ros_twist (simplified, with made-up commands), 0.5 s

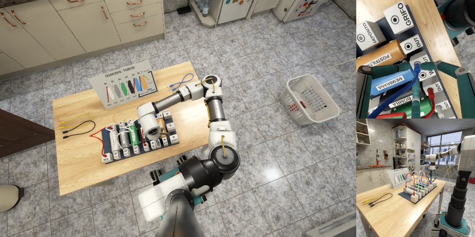R 325 -17 113, 0 0 -100, -42 91 0, 24, tips 0 -18 200, 15 9 199, -17 11 200. Base. Camera 46 -31 1121, 32 -16 -93, -44 -90 0

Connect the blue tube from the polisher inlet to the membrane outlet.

twist: {linear: {x: 0.000, y: 0.011, z: 0.011}, angular: {x: 0.00, y: 0.00, z: 0.00}}
gripper: {position: 0.023}
thumb: {thumb_x: 0.000, thumb_y: 0.000, thumb_z: 0.000}
index: {index_x: 0.000, index_y: 0.000, index_z: 0.000}
middle: {middle_x: 0.003, middle_y: -0.004, middle_z: 0.000}
cmd_vel: {linear: {x: 0.000, y: 0.000}, angular: {z: 0.000}}
